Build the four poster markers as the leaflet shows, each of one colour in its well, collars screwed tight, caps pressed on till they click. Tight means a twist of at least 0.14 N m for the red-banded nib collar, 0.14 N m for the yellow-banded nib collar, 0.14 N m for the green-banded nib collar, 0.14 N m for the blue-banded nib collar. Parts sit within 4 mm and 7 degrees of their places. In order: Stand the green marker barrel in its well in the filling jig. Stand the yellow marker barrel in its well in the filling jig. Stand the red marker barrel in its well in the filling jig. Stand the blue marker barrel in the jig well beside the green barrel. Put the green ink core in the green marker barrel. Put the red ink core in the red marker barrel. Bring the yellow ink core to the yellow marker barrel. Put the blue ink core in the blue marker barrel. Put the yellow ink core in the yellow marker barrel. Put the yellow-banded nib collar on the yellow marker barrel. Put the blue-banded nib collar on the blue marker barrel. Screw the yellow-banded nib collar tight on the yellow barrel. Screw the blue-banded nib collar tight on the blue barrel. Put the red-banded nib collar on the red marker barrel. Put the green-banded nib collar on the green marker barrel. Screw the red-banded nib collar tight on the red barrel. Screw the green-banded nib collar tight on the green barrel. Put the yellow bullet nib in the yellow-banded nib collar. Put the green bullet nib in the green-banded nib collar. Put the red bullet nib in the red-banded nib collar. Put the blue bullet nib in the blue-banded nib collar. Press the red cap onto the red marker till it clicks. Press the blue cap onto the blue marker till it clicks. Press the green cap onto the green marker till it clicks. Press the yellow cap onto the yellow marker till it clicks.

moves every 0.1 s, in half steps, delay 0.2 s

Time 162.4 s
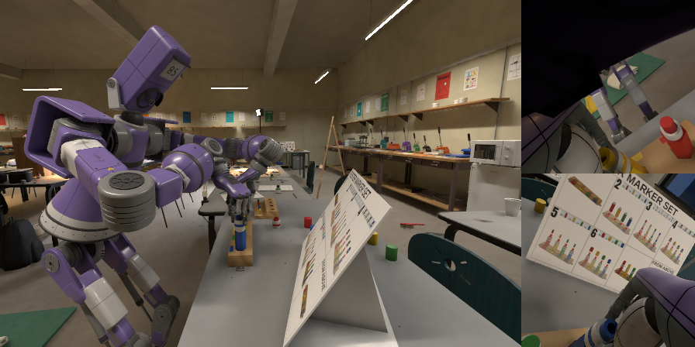C508 R483558412499600500583500445014t515526624i515567625m506544563r490544556e435528358 L482558452500600499600500503015t516474624i515433625m507455563r490457556e470511511

R498500500502402502500t500498500i500502500 L500500500500400500500t500502500i500499500e474506586
R500498500500396500500t499498500i500502500 L500498500498396500500t501502500i500498500
R500498500502394500500t500496500i501504500m500499504r500498503 L500498502498392502500t500505500i500495500m500501504r500501503
R500500500502396500500i500503500m500499507r500497506 L500500502498394502500t500503500m500502507r500501505e457494584
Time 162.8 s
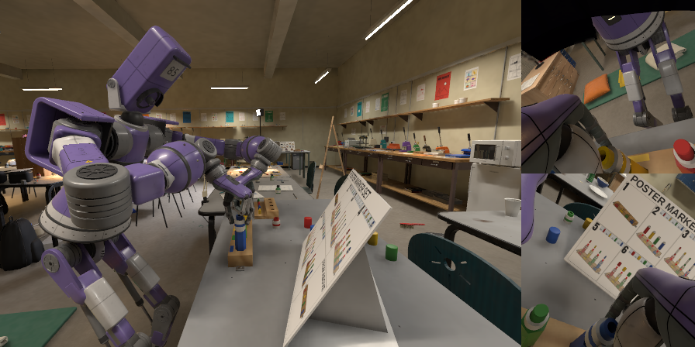C508 R483559413499600499600501491018t515524624i515570626m506544563r490544556e428522347 L482559452501600500586499550018t515476624i515431626m507455563r490457556e467512523

R502498498504396499500m500499507r500497507 L500500500498394500500m499502507r500501505
R502500498504400499500m500500506r500499506 L500498500498398500500m499500506r500501505
R504498497502406500500t500499500m500500504r500500504 L500498500496404501500m500500504r500501505
R504498499502412500500 L498498498496412499500r500501504
